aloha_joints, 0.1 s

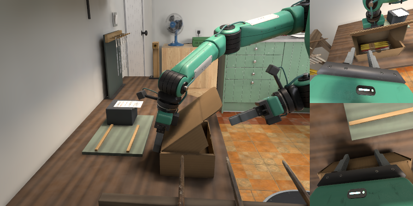R joints 80 -7 -103 37 -99 69 64, 778 40 48, 23 -7 -97, -27 -96 1, 80. L joints 75 56 -104 129 -3 -58 71, 582 177 167, 87 -25 -43, -40 -86 -32, 40. Torso joints 645. Base. Camera 899 810 464, -14 -93 -34, -99 15 -2
[1.315, 0.976, -1.819, 2.254, -0.050, -1.016, 1.239, 0.37, 1.393, -0.123, -1.805, 0.639, -1.736, 1.196, 1.124, 0.73, 0.645, 0.000, 0.000, 0.000]

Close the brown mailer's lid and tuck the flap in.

[1.388, 0.971, -1.855, 2.307, 0.016, -1.054, 1.074, 0.46, 1.392, -0.122, -1.808, 0.644, -1.742, 1.190, 1.131, 0.73, 0.645, 0.000, 0.000, 0.000]
